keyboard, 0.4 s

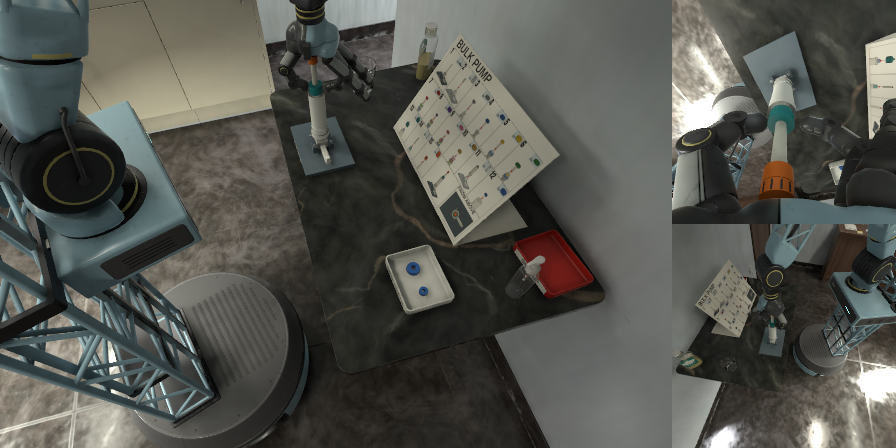R -71 603 796, -1 100 1, 99 1 -16, 39, tips 0 -32 158, 30 124 157, 0 30 160, -30 124 157. Camera 1551, -3 83 55, 100 4 0

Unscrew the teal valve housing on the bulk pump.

> a1 s1 e43 thumb 0 -1 -1
